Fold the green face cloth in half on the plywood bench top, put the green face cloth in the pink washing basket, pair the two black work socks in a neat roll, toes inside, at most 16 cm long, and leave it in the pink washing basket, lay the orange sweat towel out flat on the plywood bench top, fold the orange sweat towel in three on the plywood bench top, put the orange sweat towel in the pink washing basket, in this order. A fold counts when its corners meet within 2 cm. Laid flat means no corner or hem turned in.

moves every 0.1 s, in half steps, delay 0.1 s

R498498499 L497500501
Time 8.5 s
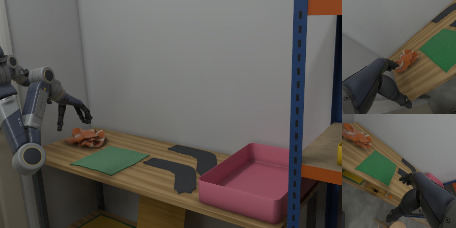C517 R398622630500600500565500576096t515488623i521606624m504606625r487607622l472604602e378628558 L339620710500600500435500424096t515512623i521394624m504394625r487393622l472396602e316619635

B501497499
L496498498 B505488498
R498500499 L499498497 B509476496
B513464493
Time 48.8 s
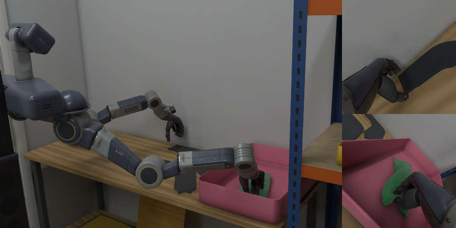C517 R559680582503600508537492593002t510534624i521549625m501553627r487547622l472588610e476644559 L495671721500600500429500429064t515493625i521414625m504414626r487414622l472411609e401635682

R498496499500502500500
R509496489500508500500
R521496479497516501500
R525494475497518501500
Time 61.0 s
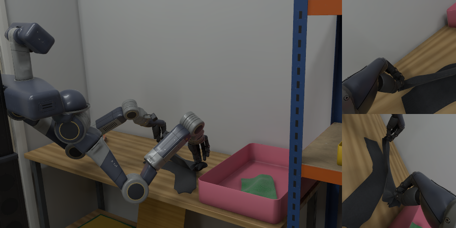C517 R516667628517598511501489599000t514544624i522548625m505551626r487547621l472549609e456666572 L479667688518598511435520427000t516459624i522447626m507451625r487453621l472451609e385661672

R454560472498500504500 L454560472498500504500
R464544478496500507500 L464544478496500507500
R479524488 L479524488
hold
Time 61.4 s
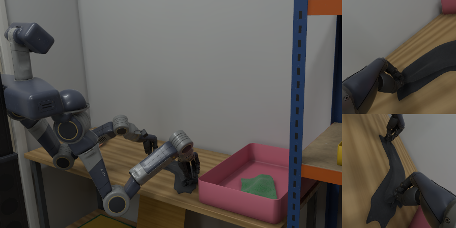C517 R506680623515598510501490599000t514544624i522548625m505551626r487547621l472549609e442674570 L469680682516598509435518426000t516459624i522447626m507451625r487453621l472451609e374670668

L499498502499500502500
hold
L498498499
R498498499
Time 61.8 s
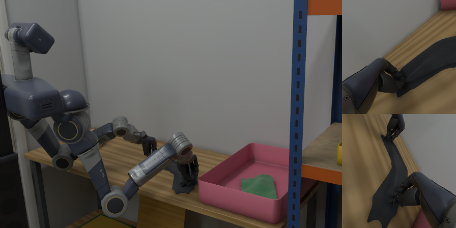C517 R505681622515598509501491600000t514544624i522548625m505551626r487547621l472549609e441675570 L469681682514599509434516426000t516459624i522447626m507451625r487453621l472451609e373670668

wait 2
R500500500
hold
R498500499
hold
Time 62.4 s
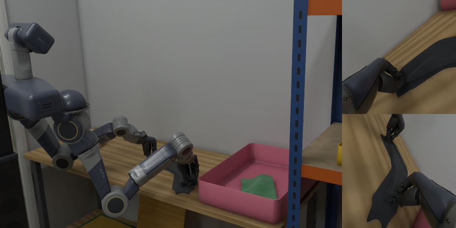C517 R506681622515599509501491600000t514544624i522548625m505551626r487547621l472549609e442675570 L469681681514599509434516426000t516459624i522447626m507451625r487453621l472451609e373670668

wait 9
R496498498t505530484i497484492m499493495r500504501l499504501 Lt503470484i497520491m498506496r500496501l499497501
R498498495t502503498i500505501m498512501r499517503l496517503 Lt500495497i499496500m498489501r499484503l496483503
R498496492t501471502i501533503m499535501r499538502l497536501 Lt499525501i500473501m498468502r498467502l500471502
R499494490t502459501i500540501m500538500r500535500l501539497 Lt499537501i500468500m500464502r500463499l501463498
R498492487t503455500i499535499m501529498l504524497 L497496501t499539501i499472499m500473500r501474498l502478498
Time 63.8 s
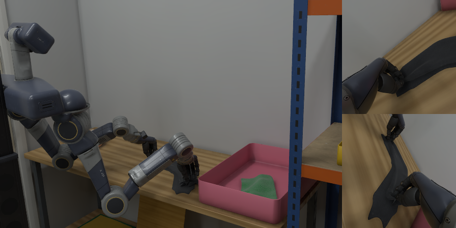C517 R505681621515599509501491600003t513541624i522557627m503563627r486564624l468565612e442675570 L469681681514599509434516426004t516460623i522441627m504440626r486438624l469436612e373670668

R496492486t501476498i498520497m500514498r502511498l503513496 L497492501t500521499i499483497m500485498l501485497
R496488486t500491499i499507498m500505499r501508498l502506498 L498490499t500507499i499493498r501495499l502495498
R498486487 L498486499m500497499l502496499
R498480487 L496466500
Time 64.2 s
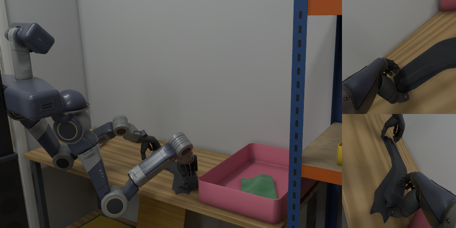C517 R505680618515598509501490600077t515500624i521593626m504593625r488590622l472591609e442675569 L469680681514599509434516426070t515496624i521411625m504411625r487412622l471410609e374670668

R498478487 L492444502500502500500t500499500l501500500
R496482486499500502500 L469436515500508500500l500499500
R497488485498500504500 L441440532502514501500
R496494486499500506500 L424452543502518501500l499499500
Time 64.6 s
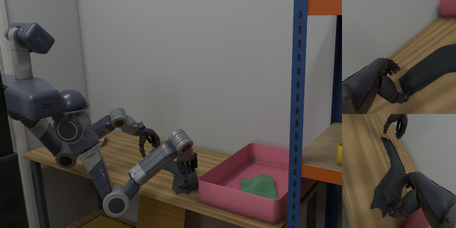C517 R505676615514599509501491600078t515500624i521593625m504593625r487593621l473595607e444674569 L466670682515599508432516428070t515496624i521411625m504411625r487410622l473409608e376668669

R495498488499500506500 L416462545501522503500
R497502489499500506500 L412466547501522503500l500501500e456512522
R497502489499500506500 L412466547501522503500
R498502487499500506500e508496490 L412466547501524503500
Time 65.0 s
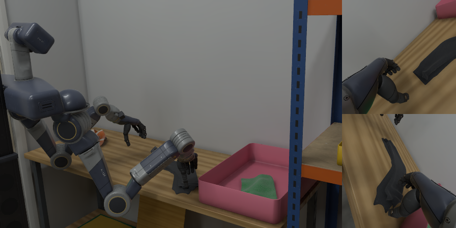C517 R505676612509599508501492600078t515500624i521593625m504593625r487593621l473595607e445673568 L449661692515599507422516439070t515496624i521411625m504411625r487410622l472408608e367671673

R496502486499500506500 L412464547501524503500
R496502486499500506500 L413464546501522503500
R496502486499498506500 L415466547501522503500
R497502489499498506500 L421468543501520503500
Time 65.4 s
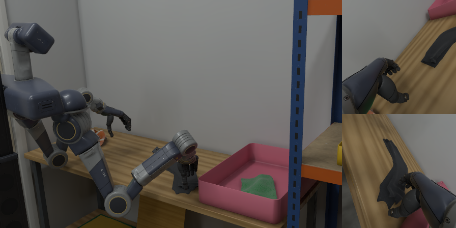C517 R504676610505600508502492600078t515500624i521593625m504593625r487593621l473595607e446673566 L430653703515599505412515454070t515496624i521411625m504411625r487410622l472409608e360672678

R497502489499500506500 L430472537501518503500
R498502492 L449480527501512503500
R498500495499500502500 L468488517501508503500
R497500496 L484494507
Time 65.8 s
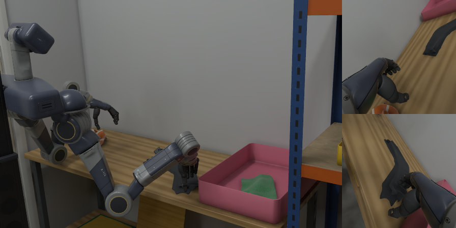C517 R504677608500600507501493600078t515500624i521593625m504593625r487593621l473595607e447672566 L416648711514599505407515466070t515496624i521411625m504411625r487410622l472409608e358670684

hold
hold
hold
R499506502t500505500i500495500m500495500r500494500l500496502
R498514504
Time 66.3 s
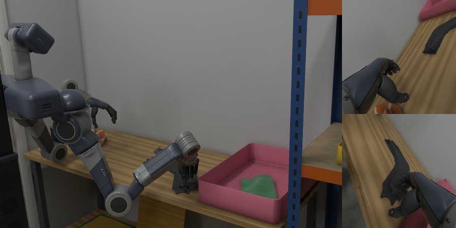C517 R504677607500600506501494600078t515500624i521593625m504593625r487593621l473595607e447672566 L414647712513599504406514468070t515496624i521411625m504411625r487410622l472409608e357669685

R498518504i500494500m500495500r500494500
R498518504t500504500i500494500m500495500r500494500l500493501
R497518501t500504500i500495500m500495500r500494500
R497514501t500504500i500495500m500495500r500495500l500495500
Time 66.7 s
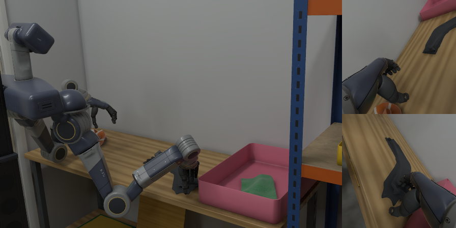C517 R504681608500600506501494600066t515505624i521586625m504587625r488586621l473589609e445673566 L414647712513599504406514468070t515496624i521411625m504411625r487410622l472409608e357669685

R500510500t500504500i500495500m500495500r500495500l500496500
R500506500t500504500i500495500m500495500r500495500l500496500
R497502501t500504500i500495500m500495500r500495500l500495500
R497500505t500505500i500495500m500495500r500495500l500496500
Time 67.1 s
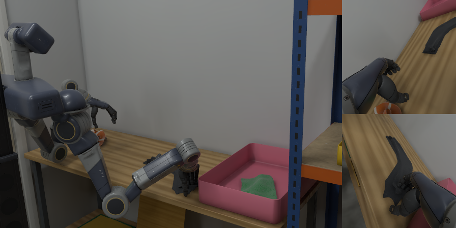C517 R504684608500600506501494600056t515509624i521580625m504581625r488579621l473582609e444674566 L414647712513599504406514468070t515496624i521411625m504411625r487410622l472409608e357669685

Rt500505500i500495500m500495500r500496500l500496500
R498500504t500505500i500495500m500495500r500496500l500496500
R498500504t500505500i500495500m500495500r500496500l500496500
R498502504t500505500i500495500m500495500r500496500l500496500
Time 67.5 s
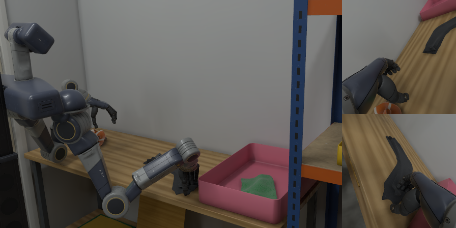C517 R504684609500600506501494600046t515513624i521574625m504575625r488574621l472577609e444674567 L414647712513599504406514468070t515496624i521411625m504411625r487410622l472409608e357669685

R498502504t500505500i500495500m500495500r500496500l500495500
R498502504502500501500t500506500i500495500m500495500r500496500l500495500
R498502504t500506500i500495500m500495500r500496500l500495500
R498502504t500506500i500495500m500495500r500496500l500495500
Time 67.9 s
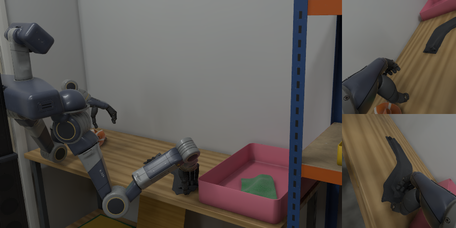C517 R504684610500600507501493600037t515517625i521568625m504570625r488569621l472571609e444673567 L414647712513599504406514468070t515496624i521411625m504411625r487410622l472409608e357669685

R498502504503500499500t500506500i500495500m500495500r500496500l500495500
R498502504t500507500i500495500m500495500r500496500l500495500
R498502504t500507500i500494500m500495500r500496500l500494500
Rt500507500i500494500m500495500r500496500l500494500
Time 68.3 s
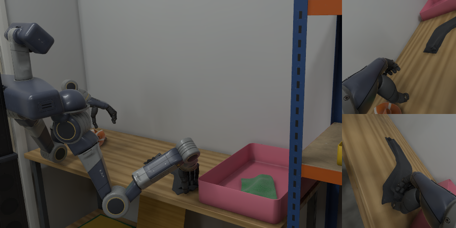C517 R504684611500600508501492600027t515522625i521563626m504564625r488564621l472565609e444674567 L414647712513599504406514468070t515496624i521411625m504411625r487410622l472409608e357669685

R498502504502500501500t500507500i500494500m500495500r500496500l500494500
Rt500507500i500494500m500495500r500496500l500494500
Rt500507500i500493500m500495500r500496500l500494500
R498502499t500507499i500493499m500494499r500496500l501494500
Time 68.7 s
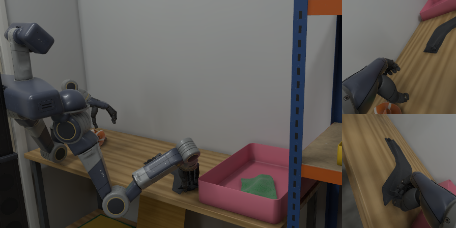C517 R504684612500600508501492600013t515529625i521556626m504559626r488559621l472558609e444674567 L414647712513599504406514468070t515496624i521411625m504411625r487410622l472409608e357669685

Rt500507499i500492498m500494499r500496500l501494500
Rt500507499m500494499r500496500l501495500
Rm500495500r500496500
Rt500503499i500499500m500495500r500495500
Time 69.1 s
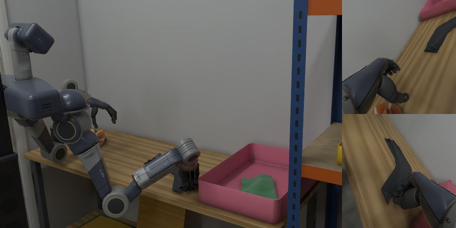C517 R504684612500600509501491600003t515534625i521551626m504553625r488554621l473550610e444674567 L414647712513599504406514468070t515496624i521411625m504411625r487410622l472409608e357669685

Rt500505499m500499500r500495500
R498500499t501519494i499491497m500496498r500495500
R499480502489500499500t503533487i498484493m501493496
R500456504478500499500t505541479i497478489m501489494
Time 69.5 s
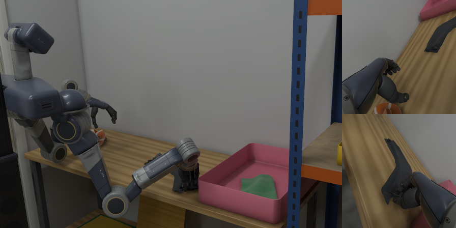C517 R504683612500600509501491600002t515534625i521550626m504552626r487549622l473549610e444674567 L414647712513599504406514468070t515496624i521411625m504411625r487410622l472409608e357669685

R499446513472500501500t505541479
R498450524470500501500
R499462536468500500500m501489494e560458510
R499472543466500500500e560454508
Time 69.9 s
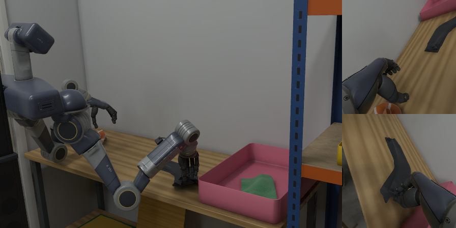C517 R504674614499599489501511599000t516536625i522551626m504551626r487547622l473549610e454668569 L414647712513599504406514468070t515496624i521411625m504411625r487410622l472409608e357669685

R498486545466502500500e555454512
R498496545466500500500e549454518
R497508542468500500500e543454521
R497518542468500500500e537458525
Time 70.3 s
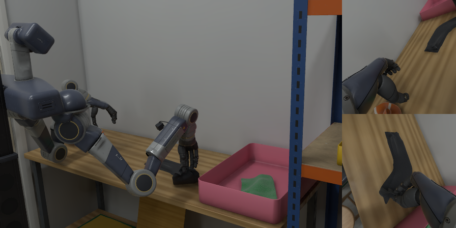C517 R504670623499593464501536593000t516536625i522551626m505551626r487547622l473549610e466658572 L414647712513599504406514468070t515496624i521411625m504411625r487410622l472409608e357669685

R498526537470500500500e527466533
R500530534473500499500
R500538530478500499500
R498540524480500498500
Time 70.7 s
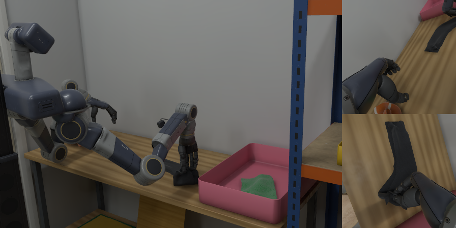C517 R504675630499582443501557582000t516537625i522551626m505551626r487547622l473549610e473650579 L414647712513599504406514468070t515496624i521411625m504411625r487410622l472409608e357669685

R498524512
R496506503497498501500
R496500498500500500500
hold
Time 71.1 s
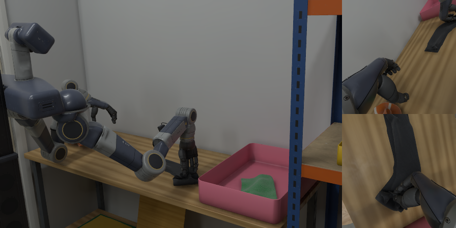C517 R504681633499576435501565576000t516537625i522551626m505551626r487547622l473549610e473649583 L414647712513599504406514468070t515496624i521411625m504411625r487410622l472409608e357669685

hold
hold
R500498500516500500500t504539479i497478489l499500500
R500496500532500500500t502524489i498491496m499501498r499511502l497510502
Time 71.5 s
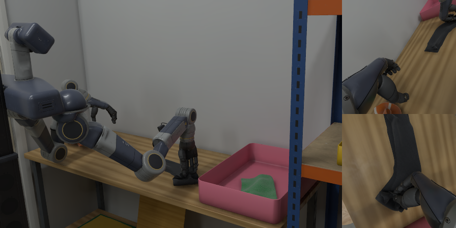C517 R504681634499577437501563577000t516537625i522551626m505551626r487547622l473549610e473649583 L414647712513599504406514468070t515496624i521411625m504411625r487410622l472409608e357669685

R498494499538500501500t499491500i500521503m498519501r498524503l496523503
R497496501538500501500t499467500i500535500m499537500r497541501l500537500
R500496504538500498500t499461500i500537499m500534500r500529499l501530498
R499496506538500498500t500470499i499524497m500521499r502516498l502518497
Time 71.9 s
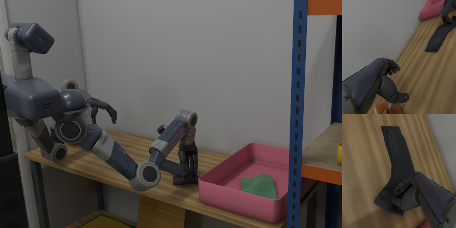C517 R504681635499592461501539592038t515521626i521573628m504576626r485578624l469578612e468656576 L414647712513599504406514468070t515496624i521411625m504411625r487410622l472409608e357669685

R497496505537498500500t500489499i500517497m500512499r502508498l502510497
R498494504537500500500i500510497
R499492502537500500500t500501500i500503499m500502500
R499490502537500500500i500497501m500499500
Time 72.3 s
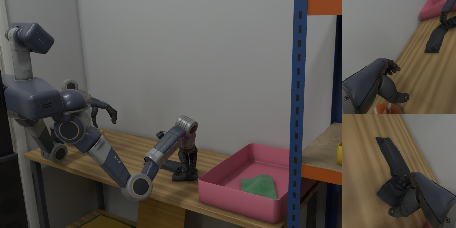C517 R504680637500599488502512599077t515502625i521595624m504593625r487590622l472592608e461663571 L414647712513599504406514468070t515496624i521411625m504411625r487410622l472409608e357669685

R498490504536500501500m500498500
R498486504532500500500
R500466500523498499500i500498500
R500448488518498501500i500499500
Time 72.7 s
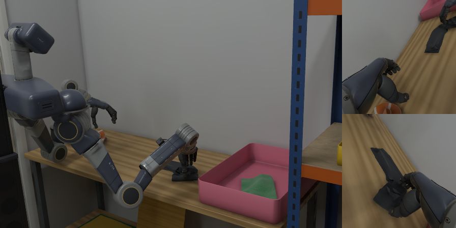C517 R504677639500599513501487599073t515503624i521591625m504591625r487591622l472593608e454668569 L414647712513599504406514468070t515496624i521411625m504411625r487410622l472409608e357669685

R502454455521496500500
R505474425522496501500
R506492423520498502500
R504502438513498501500
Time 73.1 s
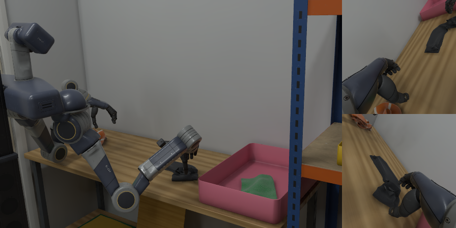C517 R505669629500596529499471596073t515503624i521591625m504591625r487591622l472593608e452669565 L414647712513599504406514468070t515496624i521411625m504411625r487410622l472409608e357669685

R502504467507498499500
L497500501
hold
hold
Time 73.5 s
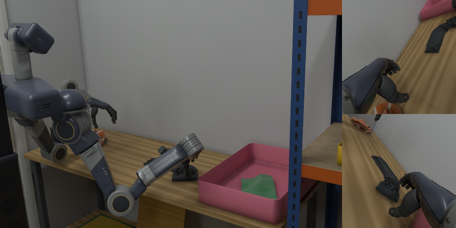C517 R506669623500594534498466594073t515503624i521591625m504591625r487591622l472593608e449671563 L414647712513599504406514468070t515496624i521411625m504411625r487410622l472409608e357669685

R495514518497502501500t500504500i500495500m500496500r501496500l500496501
R493528537496504500500t500505500m500495500l500495501
R493536542497504501500t500505500i500495500m500495500r500495500l500495501e487508507
R494538536497504501500t500505500i500495500m500495500r500495500l500494500
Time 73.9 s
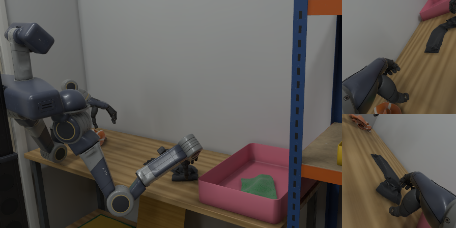C517 R505673628500595531500469595065t515506624i521586625m504587625r488587622l472588609e448671565 L414647712513599504406514468070t515496624i521411625m504411625r487410622l472409608e357669685

R496534523t500505500i500495500m500495500r500495500l500494500
R497528514i500495500m500495500r500495500
R497520505t500504500i500495500m500495500r500495500l500495500
R497512501t500504500i500495500m500495500r500495500l500495500
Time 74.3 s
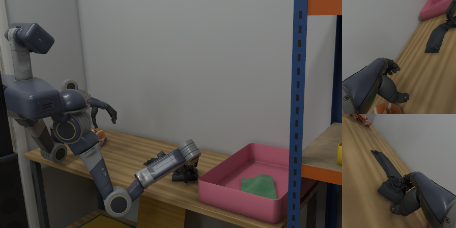C517 R505681633500595530501470595055t515511624i521581625m504582625r488581622l472582609e445673566 L414647712513599504406514468070t515496624i521411625m504411625r487410622l472409608e357669685

R499506502t500504500i500495500m500495500r500495500l500495500
Rt500504500i500495500m500495500r500495500l500495500
R498504504503500499500t500504500i500495500m500495500r500495500l500495500
R499504506t500504500i500495500m500495500r500495500l500495500
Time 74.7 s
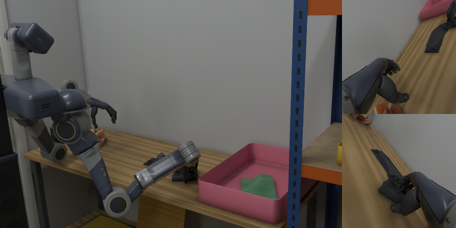C517 R505682633500595530501470595045t515515624i521575625m504576625r488575622l472575609e444673566 L414647712513599504406514468070t515496624i521411625m504411625r487410622l472409608e357669685

Rt500504500i500495500m500495500r500494500l500495500
R498506504502500501500t500504500i500495500m500495500r500494500l500495500
R498506504t500504500i500495500m500495500r500494500l501495500
R497504505504500500500t500504500i500495500m500495500r500494500l501495500
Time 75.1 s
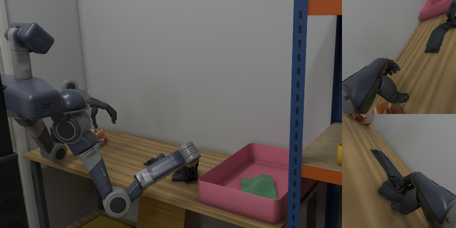C517 R505682634500595532501468595034t515520624i521568625m504569625r488568622l472569609e444673566 L414647712513599504406514468070t515496624i521411625m504411625r487410622l472409608e357669685

R497504505t500504500i500495500m500495500r500494500l500495500
R498504504504500500500t500504500i500495500m500495500r500494500l500495500
R498504504t500504500i500495500m500495500r500494500l500495500
R498504504504500500500i500495500m500495500r500494500l500495500
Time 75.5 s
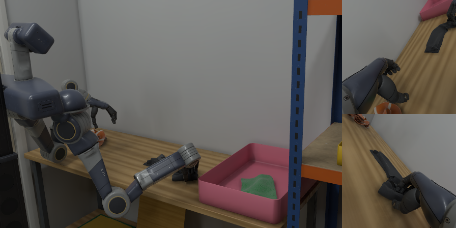C517 R505682635500594534502466594023t516525624i521563625m504563625r488561622l472563609e444674566 L414647712513599504406514468070t515496624i521411625m504411625r487410622l472409608e357669685

R498504504504500500500t499503501i500495500m500495500r500494500l500495500
R498504504504500500500t499503501i500494500m500495500r500494500l500495500
R498506504505500498500t500504501i500494500m500495500r500494500l500495500
R498506504505500498500t500506500i500494500m500495500r500494500l500495500
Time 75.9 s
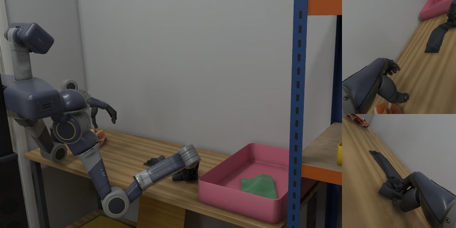C517 R505682635500593536502464593013t515529625i521557626m504558626r488554622l472557609e443674566 L414647712513599504406514468070t515496624i521411625m504411625r487410622l472409608e357669685

R496506503504500500500t500506500i500493499m500494500r500494499l500495500
Rt500507500i500492499m500494500l500495500
Rt500505500i500492498m500493499
R498504504t500504499i500496499m500495499r500499500
